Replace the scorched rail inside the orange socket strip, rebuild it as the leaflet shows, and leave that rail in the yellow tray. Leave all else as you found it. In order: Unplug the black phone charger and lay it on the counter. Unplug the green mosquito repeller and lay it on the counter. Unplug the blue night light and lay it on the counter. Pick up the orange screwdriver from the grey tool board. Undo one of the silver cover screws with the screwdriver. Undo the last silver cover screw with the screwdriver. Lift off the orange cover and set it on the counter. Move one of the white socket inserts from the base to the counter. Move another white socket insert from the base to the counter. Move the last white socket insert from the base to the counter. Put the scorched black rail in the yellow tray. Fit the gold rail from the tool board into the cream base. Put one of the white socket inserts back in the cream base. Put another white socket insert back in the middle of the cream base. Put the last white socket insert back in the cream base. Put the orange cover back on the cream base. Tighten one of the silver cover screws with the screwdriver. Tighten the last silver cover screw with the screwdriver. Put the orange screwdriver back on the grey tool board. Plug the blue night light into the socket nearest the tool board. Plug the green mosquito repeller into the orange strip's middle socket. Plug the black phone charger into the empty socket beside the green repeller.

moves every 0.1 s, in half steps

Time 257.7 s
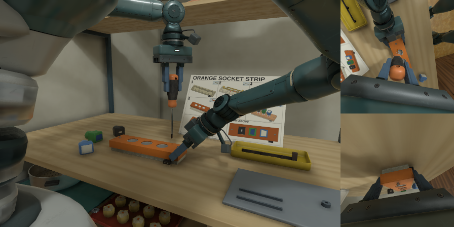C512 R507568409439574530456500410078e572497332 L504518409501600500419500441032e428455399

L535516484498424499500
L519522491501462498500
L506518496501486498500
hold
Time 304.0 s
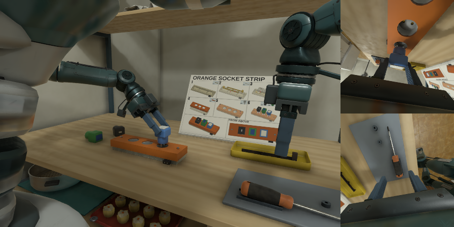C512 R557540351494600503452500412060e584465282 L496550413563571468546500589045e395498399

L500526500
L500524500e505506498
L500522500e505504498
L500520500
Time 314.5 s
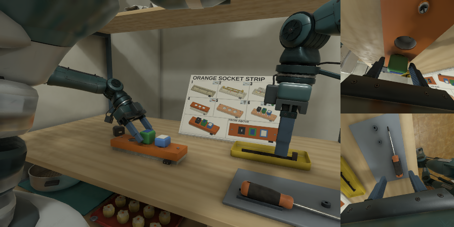C512 R557540351494600503452500412060e584465282 L482558421560573469546500589066e388498398

L500496500
L500478500
L499456502
L494442510504500502500
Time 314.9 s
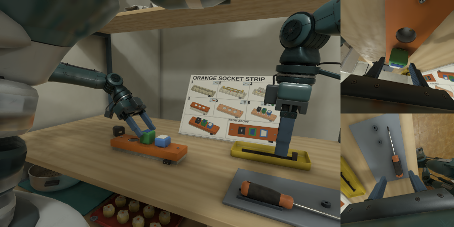C512 R557540351494600503452500412060e584465282 L482552421560574469546500589066e387495399

L485444522510500506500
L466466546533506524500
L447490571558512543500e502424522
L436502588567516553500e515420521
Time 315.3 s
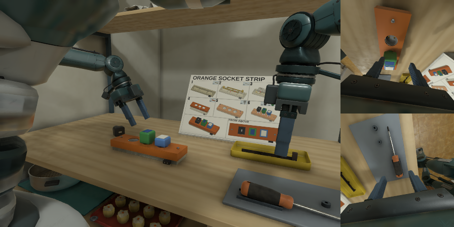C512 R557540351494600503452500412060e585465282 L473547432541591491552484584066e385484402

L427506598567518558500e527432518
L424506601565518563500e538446513
L424504601561518568500e554456509
Re499496502 L424500601554518574500
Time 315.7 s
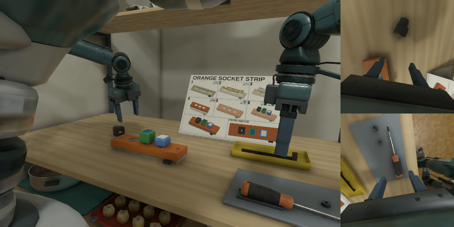C512 R557540351494600503452500412060e584465281 L458547454498595533572479566066e392472405

L426494595549516574500
L434496581541512569500
L446492569532508559500
L470496537518504535500
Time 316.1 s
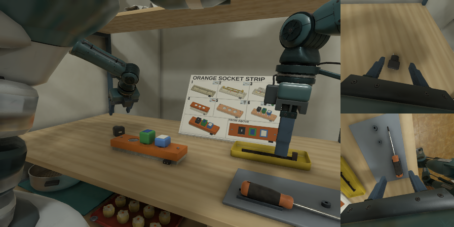C512 R557540351494600503452500412060e585465282 L445546470463573558583498556066e406472405

L488500513507502514500
hold
hold
L501502498
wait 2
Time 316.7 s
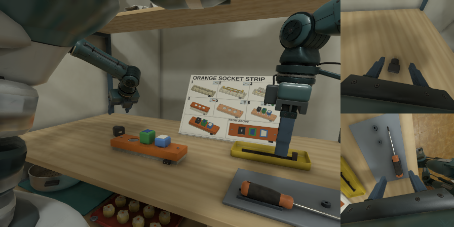C512 R557540351494600503452500412060e585465282 L444546471461571559583500556066e408472405

hold
L500518500
L500534500
L500542500
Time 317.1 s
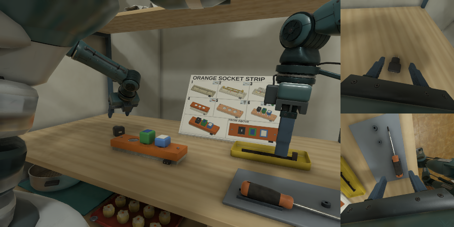C512 R557540351494600503452500412060e584465282 L444551471461571559583500556066e409475404

L501542498e519520495
L501542498e518524494
L500542500
L500544500
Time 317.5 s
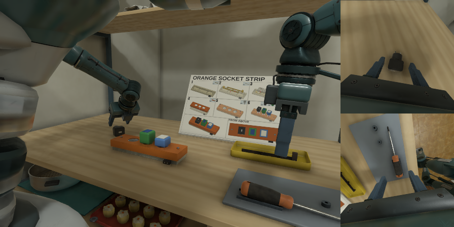C512 R557540351494600503452500412060e584465282 L444560470461571559583500556066e412480403

L500542500
L501542498
L500536500500500500460
L500522500500500500460
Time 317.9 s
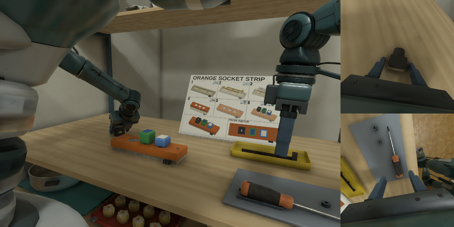C512 R557540351494600503452500412060e584465281 L444568470461571558583500556057e415487400

L500508500500500500460
L500500500500500500460
L500500500500500500460
L500500500500500500490
L500496500500500500490
